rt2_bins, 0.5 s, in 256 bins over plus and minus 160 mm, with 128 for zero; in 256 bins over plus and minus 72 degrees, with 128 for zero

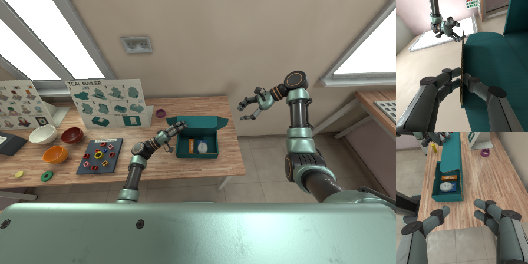R 553 -220 239, 1 67 -74, 100 -1 0, 44, tips 0 -31 145, 12 30 147, -12 30 147. L 504 71 202, 52 -83 19, 33 0 -94, 0, tips 0 7 144, 12 -8 147, -12 -7 146. Base. Head 0 57. Camera 122 -1 738, 54 0 -84, 0 -100 0

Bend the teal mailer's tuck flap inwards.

0 128 128 128 128 128 128 166 128 128 128 128 128 128 128 128 128 128 129 125 128 121 128 255 128 128 128 128 128 128 128 128 128 128 128 128 128 128
